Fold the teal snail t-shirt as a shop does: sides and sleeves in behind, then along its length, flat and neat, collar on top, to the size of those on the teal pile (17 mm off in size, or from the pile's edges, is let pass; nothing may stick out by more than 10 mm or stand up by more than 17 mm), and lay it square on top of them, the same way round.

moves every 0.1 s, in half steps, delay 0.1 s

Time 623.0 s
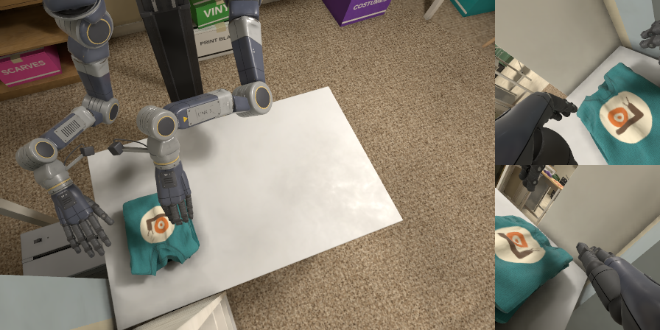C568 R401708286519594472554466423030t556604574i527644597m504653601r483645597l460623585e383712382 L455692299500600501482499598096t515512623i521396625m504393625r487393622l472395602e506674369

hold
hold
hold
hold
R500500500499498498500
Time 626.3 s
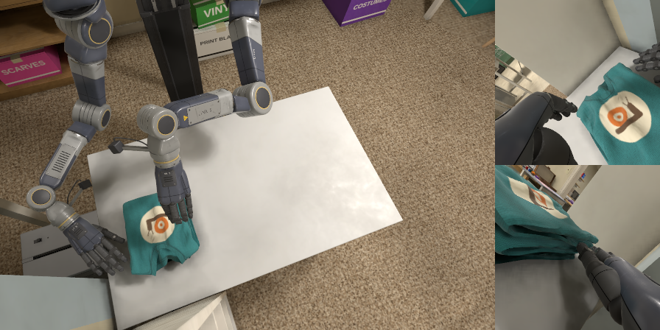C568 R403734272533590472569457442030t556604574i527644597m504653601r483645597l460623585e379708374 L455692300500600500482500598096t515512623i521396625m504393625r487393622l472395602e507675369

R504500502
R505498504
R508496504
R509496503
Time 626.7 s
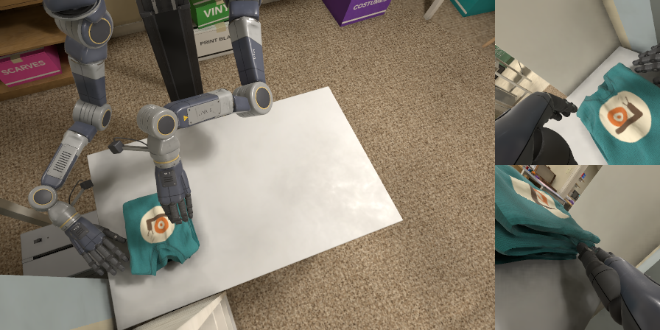C568 R404735273533590472569457442030t556604574i527644597m504653601r483645597l460623585e380708374 L455692300500600500482500598096t515512623i521396625m504393625r487393622l472395602e507675369

R511496505
R511496505
R511496505
R511496505
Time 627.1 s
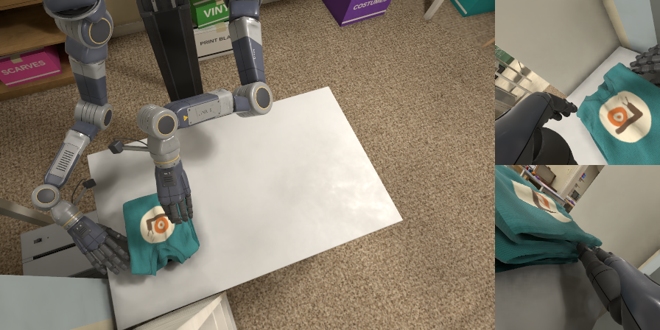C568 R406734273533590472569457442030t556604574i527644597m504653601r483645597l460623585e380709375 L455692300500600500482500598096t515512623i521396625m504393625r487393622l472395602e507675369

R511496505
R509496506
R509496506
hold
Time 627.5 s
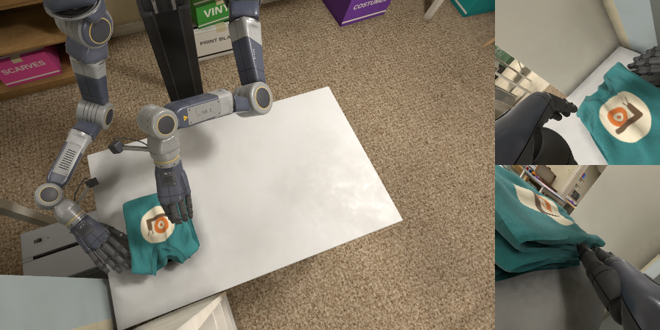C568 R408734274533590472569457442030t556604574i527644597m504653601r483645597l460623585e381709376 L455692300500600500482500598096t515512623i521396625m504393625r487393622l472395602e507675369

R504498502
hold
R502498503
R502498503
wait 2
R497498502
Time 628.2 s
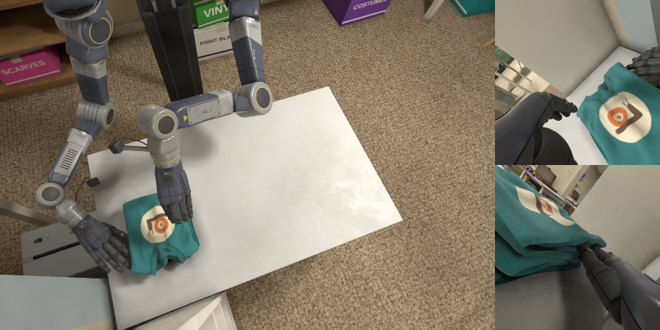C568 R409734274533590472569457442030t556604574i527644597m504653601r483645597l460623585e381709376 L455692300500600500482500598096t515512623i521396625m504393625r487393622l472395602e507675369

R493498500
R489498498
R487498499
R484498498
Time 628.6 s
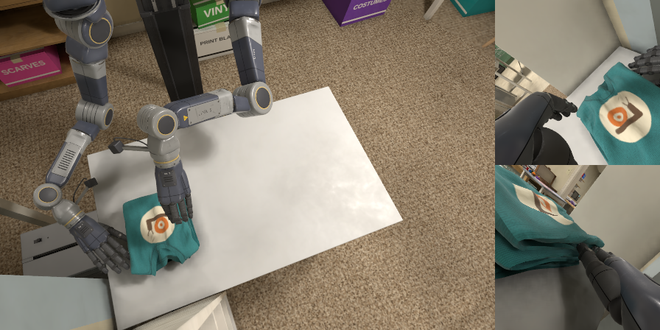C568 R407734274533590472569457442030t556604574i527644597m504653601r483645597l460623585e381709376 L455692300500600500482500598096t515512623i521396625m504393625r487393622l472395602e507675369

R483498499
R486498500
R489498502
R495496503
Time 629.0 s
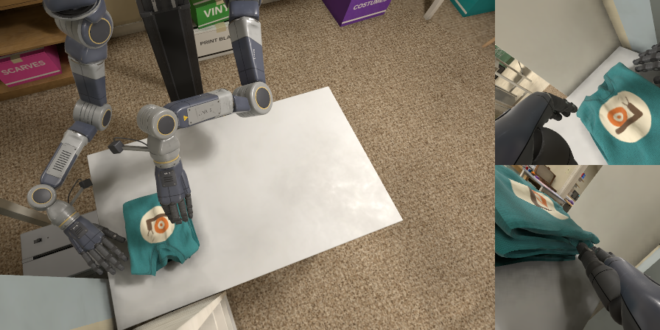C568 R403734273533590472569457442030t556604574i527644597m504653601r483645597l460623585e380708375 L455692300500600500482500598096t515512623i521396625m504393625r487393622l472395602e507675369

R499494506
R499490506
R497488507
R497484507
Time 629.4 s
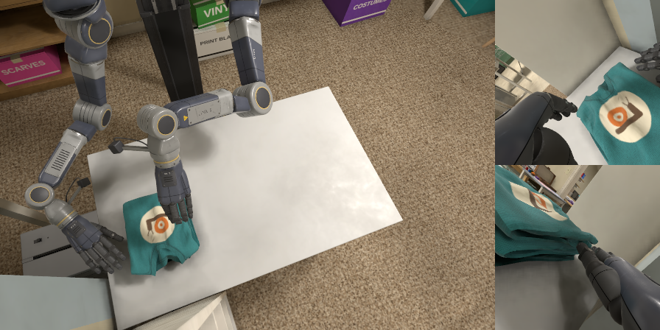C568 R402733274533590472569457442030t556604574i527644597m504653601r483645597l460623585e380708375 L455692300500600500482500598096t515512623i521396625m504393625r487393622l472395602e507675369

R497482507
R497480507
R500476507
R500474507
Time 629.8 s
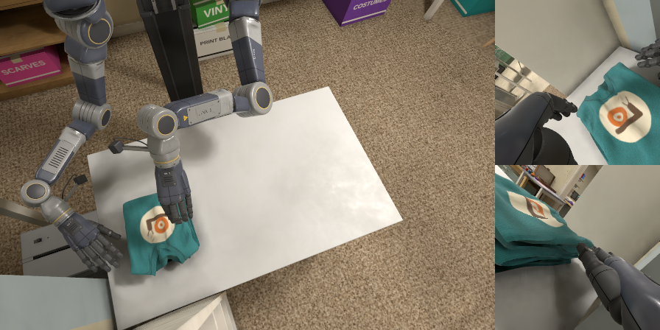C568 R401729275533590472569457442030t556604574i527644597m504653601r483645597l460623585e379708375 L455692300500600500482500598096t515512623i521396625m504393625r487393622l472395602e507675369

R499474506e490496499
R499474506
R500476507
R499478506
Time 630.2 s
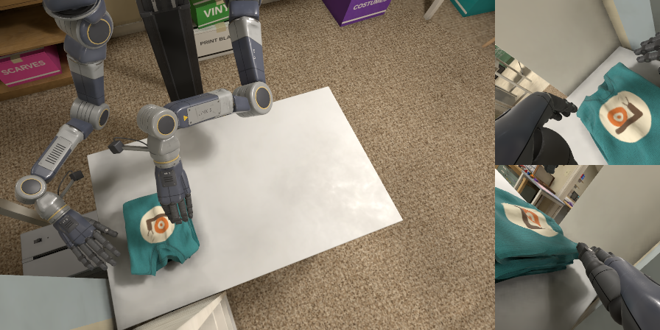C568 R401723276533590472569457442030t556604574i527644597m504653601r483645597l460623585e378708375 L455692300500600500482500598096t515512623i521396625m504393625r487393622l472395602e507675369

R501478504
R501482504
R501486504
R499490503
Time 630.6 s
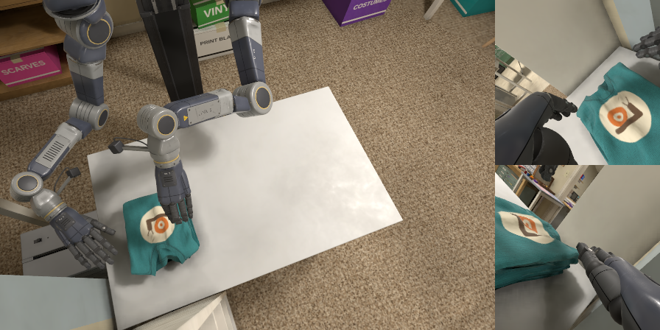C568 R401720276533590472569457442030t556604574i527644597m504653601r483645597l460623585e377708375 L455692300500600500482500598096t515512623i521396625m504393625r487393622l472395602e507675369

hold
R501498502499500498500
hold
hold
